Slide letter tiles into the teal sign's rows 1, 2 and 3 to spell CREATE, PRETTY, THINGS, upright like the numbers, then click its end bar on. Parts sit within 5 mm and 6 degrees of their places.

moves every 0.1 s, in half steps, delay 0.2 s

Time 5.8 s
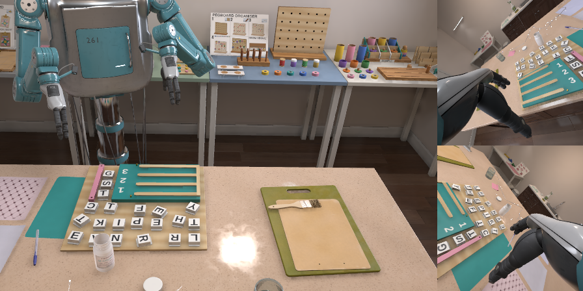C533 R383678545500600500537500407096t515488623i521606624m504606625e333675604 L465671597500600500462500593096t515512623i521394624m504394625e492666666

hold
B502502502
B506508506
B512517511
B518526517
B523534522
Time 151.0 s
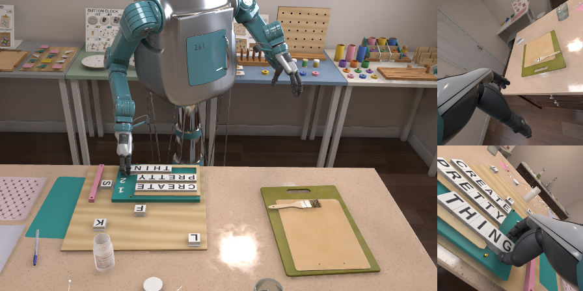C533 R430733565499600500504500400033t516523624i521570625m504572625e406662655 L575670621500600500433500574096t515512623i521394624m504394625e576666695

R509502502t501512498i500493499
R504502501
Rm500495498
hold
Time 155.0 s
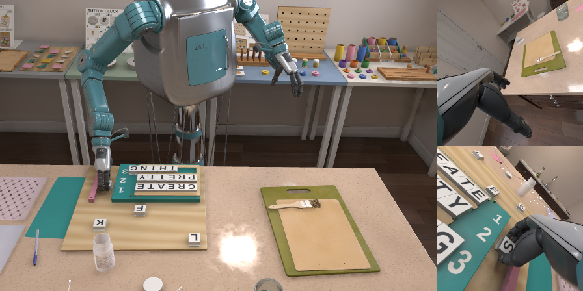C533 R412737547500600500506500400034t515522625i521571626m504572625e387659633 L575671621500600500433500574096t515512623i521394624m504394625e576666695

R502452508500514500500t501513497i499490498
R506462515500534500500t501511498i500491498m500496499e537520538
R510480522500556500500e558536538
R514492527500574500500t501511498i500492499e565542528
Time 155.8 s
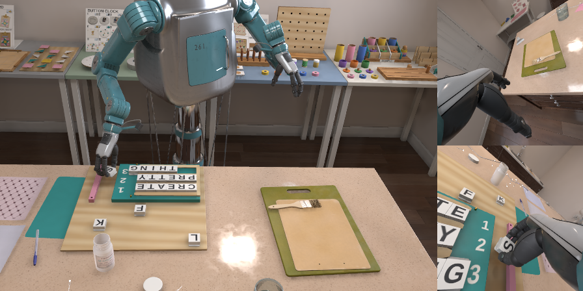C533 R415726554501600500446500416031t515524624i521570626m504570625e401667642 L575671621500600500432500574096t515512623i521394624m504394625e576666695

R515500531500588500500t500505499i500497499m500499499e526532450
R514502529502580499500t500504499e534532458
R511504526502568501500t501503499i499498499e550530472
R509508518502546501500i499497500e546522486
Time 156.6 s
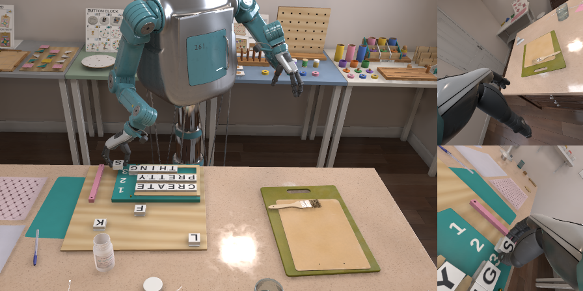C533 R420727564500600500400500493032t516523624i521570626m504571625e414677632 L575671621500600500433500574096t515512623i521394624m504394625e576666695

Rt500507499i500495499
R500500500t500505499i500496499m500498499
Rt500505499i499497499m500499499
Rt500504499m500499500
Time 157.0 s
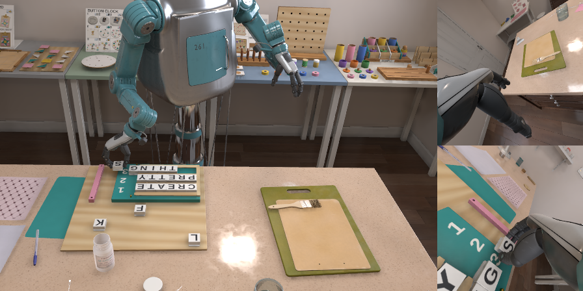C533 R420728564500600500400500495032t515523624i522570626m504570625e415677632 L575671621500600500433500574096t515512623i521394624m504394625e576666695

R500504500t501505499
R502510499t501508499i500495499m500498500
R502518499t501510498i500494499m500497499
R502522499
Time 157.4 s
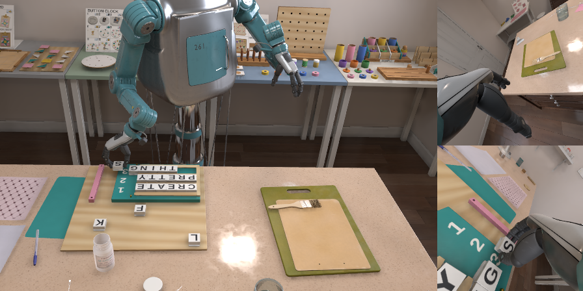C533 R420728564500600500400500494032t515523624i521570625m504571625e415677632 L575671621500600500433500574096t515512623i521394624m504394625e576666695

R504520501t501509498
R509514502t500508499
R521506501t500507499
R538502502
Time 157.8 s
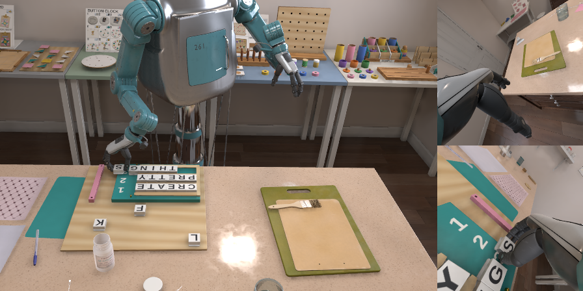C533 R420732564500600500400500494031t516524624i521570625m504570625e416677632 L575671621500600500432500574096t515512623i521394624m504394625e576666695

R549500504t501506499i500495499m500498500
R551500503
R544502501t501505499i500496499
R529502500t500505499
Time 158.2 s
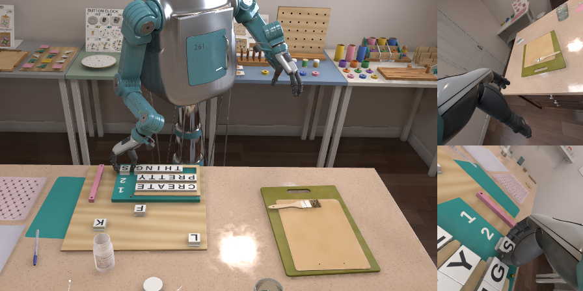C533 R427733565500600500400500494032t515523624i521570625m504570625e420679631 L574671621500600500432500574096t515512623i521394624m504394625e576666695

R515500500
hold
Rt500506499
hold
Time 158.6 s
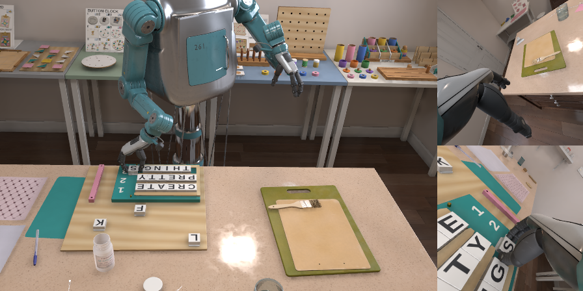C533 R434733565500600500400500494032t516523624i521570625m504570626e424680630 L575671621500600500433500574096t515512623i521394624m504394625e576666695

Rm500498499
Rt500505499i500497499m500499499
R502502501t500502500i500499500m500499500
R504502501t500499500i500501500m500501500e497500497
R506500500t500498500i500501500m500501500e498502494
R506498500t500498500i500502500m500502500e501502496
R504494499t500497500i500502500m500503500
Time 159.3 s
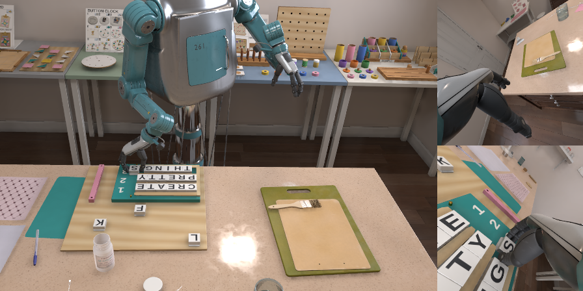C533 R434733565500600500400500494034t515522625i521571625m504571625e424680630 L575671621500600500433500574096t515512623i521394624m504394625e576666695

R502490499t500495500i500505500m500505500
R498484501
R494478500
R475484498t500499500
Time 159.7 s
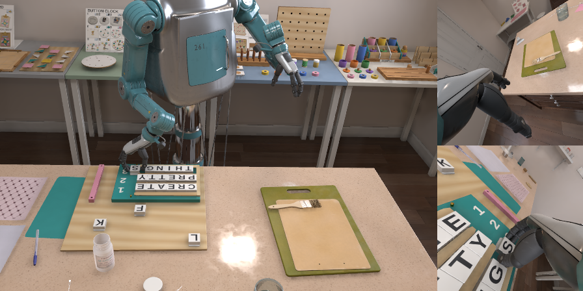C533 R435731565500600500400500494043t515518625i521576625m504576625e424680630 L575671621500600500432500574096t515512623i521394624m504394625e576666695

R454494500
R438498500
R432500500
R446506500
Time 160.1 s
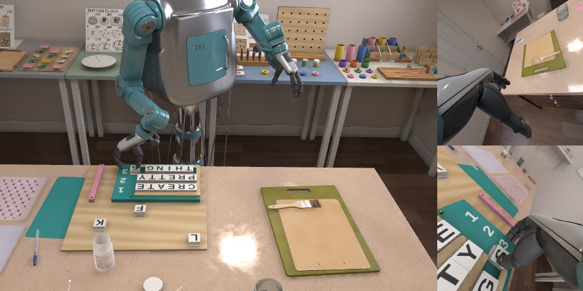C533 R428729565500600500400500495045t515517624i521577625m504577625e421679631 L575671621500600500433500574096t515512623i521394624m504394625e576666695

R467512499
R485518500e490496501
R498520501e495498497
R506514500
